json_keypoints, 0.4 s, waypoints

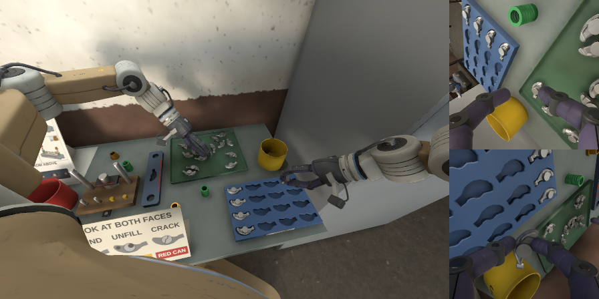R 406 -26 938, 2 65 -76, -16 75 64, 14, tips 0 -17 146, 0 14 146. L 400 251 929, 0 -67 -74, 31 70 -64, 30, tips 0 23 146, 0 -23 147. Base. Head 25 47. Camera 96 35 1346, 62 28 -73, 42 -91 0
{"right": {"points": [404.1, -103.6, 1029.0, 408.6, -38.4, 926.9, 403.1, -12.8, 948.6], "thumb": [0.0, -16.9, 145.7], "index": [0.0, 13.8, 146.1]}, "left": {"points": [400.0, 332.5, 1017.8, 407.6, 268.9, 913.2, 392.5, 234.1, 945.1], "thumb": [0.0, 23.4, 145.8], "index": [0.0, -22.8, 146.6]}, "base": [0.0, 0.0, 0.000], "head": [0.431, 0.819]}

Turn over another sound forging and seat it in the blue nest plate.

{"right": {"points": [430.3, -84.3, 1029.9, 427.4, -63.7, 911.3, 434.2, -45.1, 916.1], "thumb": [0.0, -7.4, 142.2], "index": [0.0, -0.9, 140.2]}, "left": {"points": [422.3, 350.7, 1015.8, 434.1, 340.3, 894.3, 408.7, 299.2, 905.5], "thumb": [0.0, 22.7, 145.8]}, "base": [0.3, -0.3, -0.001], "head": [0.428, 0.819]}
